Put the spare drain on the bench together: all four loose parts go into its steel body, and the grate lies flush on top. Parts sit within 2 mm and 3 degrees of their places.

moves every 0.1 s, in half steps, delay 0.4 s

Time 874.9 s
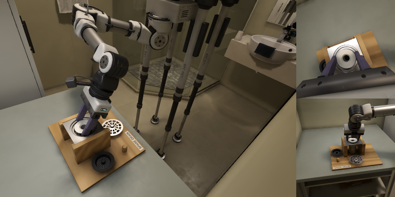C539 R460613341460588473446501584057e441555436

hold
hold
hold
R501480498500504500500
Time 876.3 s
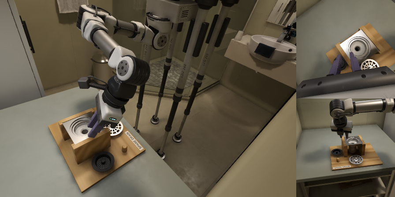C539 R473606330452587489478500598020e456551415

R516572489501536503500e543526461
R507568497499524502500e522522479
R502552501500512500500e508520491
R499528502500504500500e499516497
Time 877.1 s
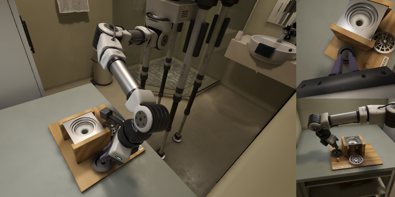C539 R482622323450586509517499599019e472559398

R493512500
R485524502497500501500
R482534503
R487532502
R495528501
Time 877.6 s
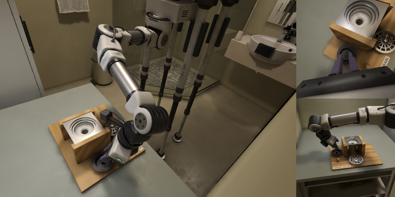C539 R482623323450586509517500599019e471560398

R498524499
R500514500
hold
hold
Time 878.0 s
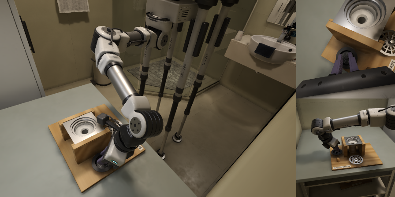C539 R479628323450586508517501598019e470563399

hold
R500500500500500500488
hold
hold
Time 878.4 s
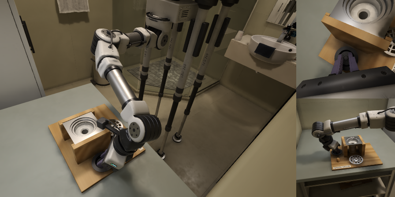C539 R479631323450586508517501598019e470564399

hold
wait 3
R500500500500500500496
hold
hold
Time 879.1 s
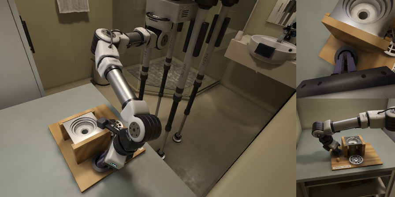C539 R479631323450586508517501598010e470564399

R501484498
R502464497
R507440493
R510424487
R509414489
R502412497
R480430521
R457452544
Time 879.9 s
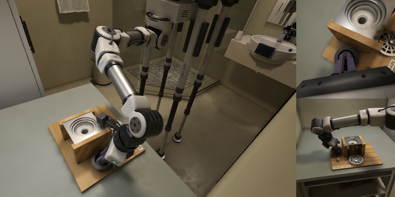C539 R479625322450586508517501599010e470561399

R439478561
R436492566
R439502566
R444502562
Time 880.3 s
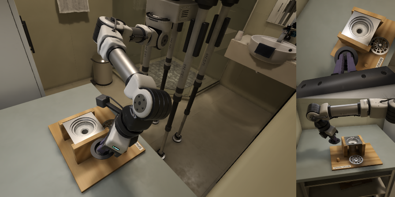C539 R480608322450586508517501599010e471553400

R456502548
R469502532
R486502515
R495500504
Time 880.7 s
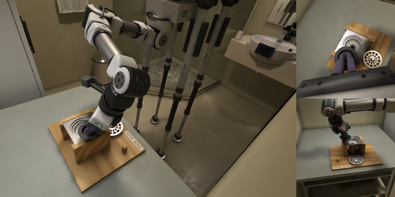C539 R466606337450586508517501599010e456548416

hold
hold
hold
R500516500
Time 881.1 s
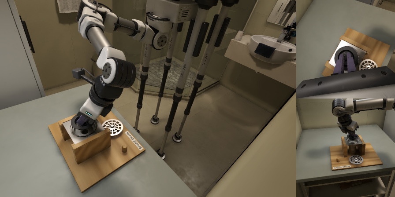C539 R460606342450586508517501598010e453547420

R497532501
R497540501
R498536499
R501528498
R500520500
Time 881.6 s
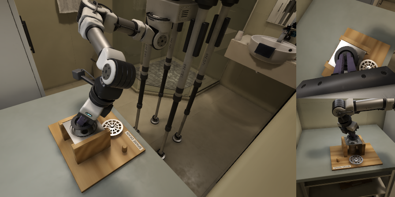C539 R460608342450586508517501598010e453547420

R500510500
R500504500
hold
hold
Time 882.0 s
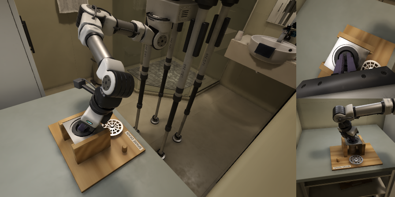C539 R460615342450586508517501598010e452551419

R500500500500500500510
R500500500500500500508
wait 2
R500500500
hold
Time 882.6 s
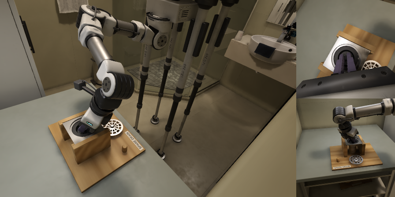C539 R460616342450586508517501598010e452552419

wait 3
R500480500
R502458501500498500500
R506436506500486500500
R515428514501474498509
R529438522502466497500
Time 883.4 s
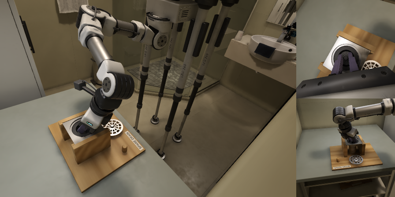C539 R460616342450586508517501598018e452552419

R540460531502464497500
R547482538501462498500
R547494538501462498500
R546502540501462498500
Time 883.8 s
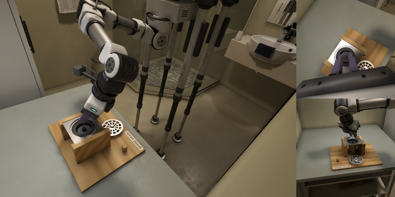C539 R463601345450587501502500600018e451543425

R545506537502462497500e479506534
R544516536502462497500
R541528532502464497500
R532544524502464497500
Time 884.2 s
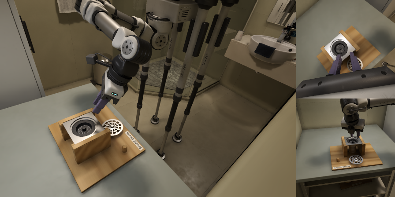C539 R471599352452587490479500598027e449540431

R526558516502462497500
R515572507501464498500
R509578501501466498500
R503568499501478498500
